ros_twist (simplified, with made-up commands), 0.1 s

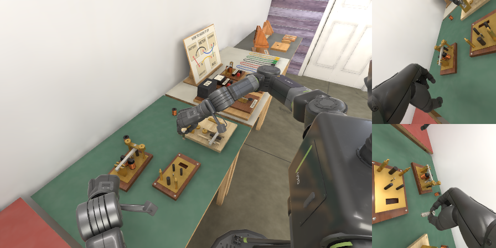R 459 -226 150, 25 -23 -94, 85 52 10, 0, tips 15 36 124, 17 58 125, 7 45 63, -10 43 56, -22 42 51. L 571 129 162, 33 2 -94, -45 88 -14, 25, tips 15 -19 124, 15 -74 125, 6 -44 75, -10 -40 66, -21 -39 60. Base. Camera 268 327 713, 23 -71 -66, -95 -32 0

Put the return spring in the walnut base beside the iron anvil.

right_twist: {linear: {x: -0.003, y: 0.229, z: -0.037}, angular: {x: 0.00, y: 0.00, z: 0.00}}
right_gripper: {position: 0.000}
right_thumb: {thumb_x: 0.000, thumb_y: 0.000, thumb_z: 0.000}
right_index: {index_x: 0.000, index_y: 0.000, index_z: 0.000}
right_middle: {middle_x: 0.000, middle_y: 0.000, middle_z: 0.000}
right_ring: {ring_x: 0.000, ring_y: 0.000, ring_z: 0.000}
right_little: {little_x: 0.000, little_y: 0.000, little_z: 0.000}
left_twist: {linear: {x: 0.000, y: 0.000, z: 0.000}, angular: {x: 0.00, y: 0.00, z: 0.00}}
left_gripper: {position: 0.025}
left_thumb: {thumb_x: 0.000, thumb_y: 0.000, thumb_z: 0.000}
left_index: {index_x: 0.000, index_y: 0.000, index_z: 0.000}
left_middle: {middle_x: 0.000, middle_y: 0.000, middle_z: 0.000}
left_ring: {ring_x: 0.000, ring_y: 0.000, ring_z: 0.000}
left_little: {little_x: 0.000, little_y: 0.000, little_z: 0.000}
cmd_vel: {linear: {x: 0.000, y: 0.000}, angular: {z: 0.00}}
